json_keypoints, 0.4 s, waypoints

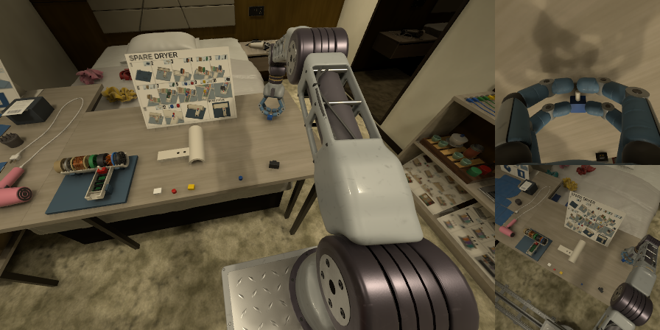R 1007 -86 20, -16 8 -98, -46 -89 0, 3, tips 18 -12 128, 18 7 128, -18 17 131, -18 -17 131. Base. Camera 292 175 559, 62 -12 -78, -20 -98 0
{"arm": {"points": [1025.7, -95.0, 138.0, 1011.8, -75.6, 19.9, 1001.3, -95.9, 20.0], "thumb": [18.4, -11.5, 128.2], "index": [18.4, 7.3, 127.7], "middle": [-18.4, 17.3, 131.0], "ring": [-18.4, -16.6, 131.1]}, "base": [0.0, 0.0, 0.000]}

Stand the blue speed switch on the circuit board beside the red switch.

{"arm": {"points": [1006.7, -56.2, 184.0, 987.9, -41.3, 65.2, 981.6, -74.2, 66.8], "thumb": [18.4, -14.3, 130.0], "index": [18.4, 14.7, 130.2], "middle": [-18.4, 13.2, 130.2], "ring": [-18.4, -13.7, 130.2]}}
